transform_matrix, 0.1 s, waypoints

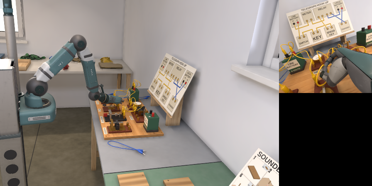R 602 144 88, 52 68 -52, 80 -61 1, 0, tips 19 40 105, 20 51 107, 7 45 63. Base. Camera 38 -1443 755, 39 86 -33, 92 -39 7
matrix: 0.310 0.795 0.521 0.602 0.417 -0.606 0.677 0.144 0.855 0.008 -0.519 0.088; gripper: 0.000; thumb: 0.019 0.040 0.105; index: 0.020 0.051 0.107; middle: 0.007 0.045 0.063
base: 0.000 0.000 0.000

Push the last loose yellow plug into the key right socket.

matrix: 0.320 0.795 0.516 0.601 0.413 -0.607 0.679 0.145 0.853 -0.005 -0.522 0.073; thumb: 0.021 0.062 0.089; index: 0.024 0.030 0.089
base: 0.000 0.000 -0.001
